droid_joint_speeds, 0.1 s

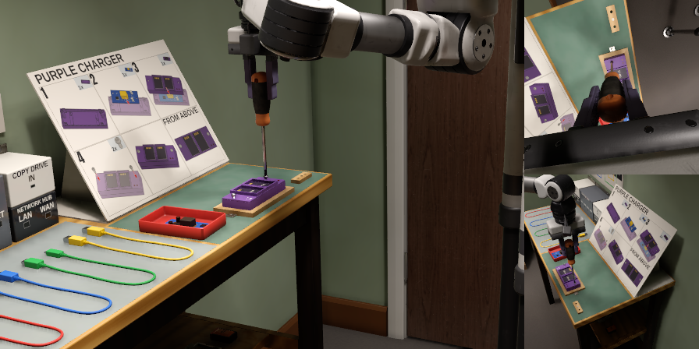R joints -54 99 73 128 72 97 35, 590 -72 196, -1 -1 -100, -94 35 0, 32. Torso joints 615. Camera 292 1515 518, 18 -94 -29, -98 -18 -5

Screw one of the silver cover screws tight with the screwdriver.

[-0.06, 0.05, 0.01, 0.05, -0.03, -0.05, 2.11, 0.80, -0.003]
